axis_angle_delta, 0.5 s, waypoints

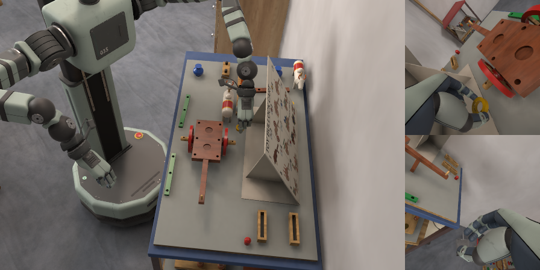R 469 -334 184, 9 0 -100, 99 9 9, 18, tips 13 24 105, 19 55 106, 5 54 106, -9 33 55. L 590 154 99, -2 -1 -100, -69 73 1, 14, tips 13 -22 105, 13 -60 106, 6 -37 58, -8 -35 51. Base. Camera 1074 -615 1171, -41 47 -78, 75 67 2

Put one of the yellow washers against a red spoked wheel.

right position: 0.0 0.0 0.0; gripper: 1.8; thumb: 0.0 0.0 0.0; index: 0.0 0.0 0.0; middle: -0.1 -0.1 0.0; ring: 0.0 0.0 0.0
left position: 2.5 -3.9 -1.3; rotation: -0.04 0.02 -1.00 6.8; gripper: 0.0; thumb: 0.0 -0.5 -0.1; index: 0.1 0.6 -0.1; middle: 0.0 0.0 0.0; ring: 0.0 0.0 0.0
base: 0.0 0.0 0.0
